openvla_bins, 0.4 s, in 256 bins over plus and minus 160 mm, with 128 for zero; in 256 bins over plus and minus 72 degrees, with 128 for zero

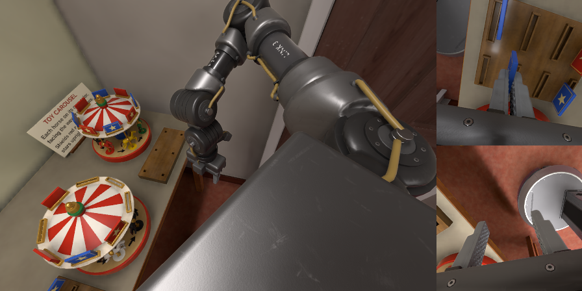R -36 97 650, 0 60 80, 84 43 -32, 57. L -376 455 478, 0 60 80, -98 -14 11, 5. Base. Camera 759, 0 -60 -80

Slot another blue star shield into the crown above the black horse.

128 128 128 128 128 128 133 191 69 124 126 120 116 0 128 128 128
